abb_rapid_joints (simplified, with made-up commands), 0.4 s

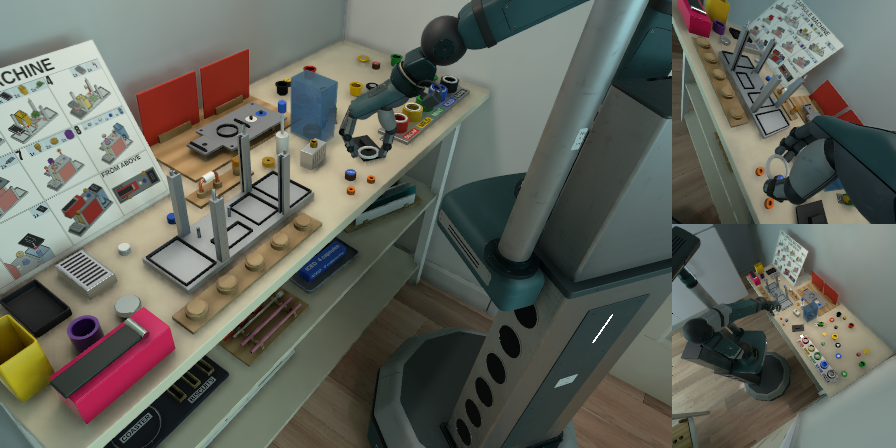R joints -61 -15 140 22 1, 222 320 957, -5 -6 -100, 50 86 -8, 36, tips 15 21 124, 24 71 126, 6 72 126. Torso joints 525. Base. Camera -496 670 1471, 69 -29 -66, -33 -94 7
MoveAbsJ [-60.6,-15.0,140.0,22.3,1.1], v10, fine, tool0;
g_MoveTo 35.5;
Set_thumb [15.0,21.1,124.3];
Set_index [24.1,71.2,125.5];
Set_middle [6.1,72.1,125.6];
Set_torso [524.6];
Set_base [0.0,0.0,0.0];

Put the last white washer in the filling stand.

MoveAbsJ [-43.0,-15.9,141.5,26.0,0.2], v300, fine, tool0;
g_MoveTo 20.5;
Set_thumb [15.7,26.6,123.4];
Set_index [23.3,69.0,124.8];
Set_middle [6.1,69.0,124.6];
